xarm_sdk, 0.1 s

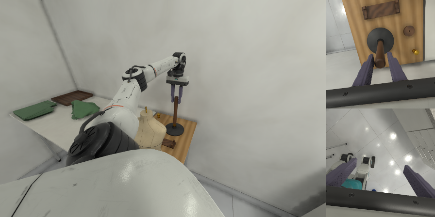R 344 -275 375, 0 0 -100, 0 -100 0, 128. L 405 669 246, 0 0 -100, -68 73 0, 36. Base. Head 70 30. Camera 101 85 566, 29 81 -50, 94 -34 0
right.set_servo_cartesian([344.5, -275.3, 374.7, -180.0, 0.0, -0.1])
right.set_gripper_position(850)
left.set_servo_cartesian([404.5, 668.8, 245.6, -179.9, 0.0, -137.0])
left.set_gripper_position(240)
base.move(0.0, 0.0, 0.0)
head.move(70.1, 30.1)

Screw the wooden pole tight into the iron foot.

right.set_servo_cartesian([344.3, -275.2, 374.8, -180.0, 0.0, -0.1])
left.set_servo_cartesian([403.6, 669.2, 245.8, -179.9, 0.0, -109.5])
base.move(0.1, 0.0, 0.0)
head.move(70.0, 30.1)
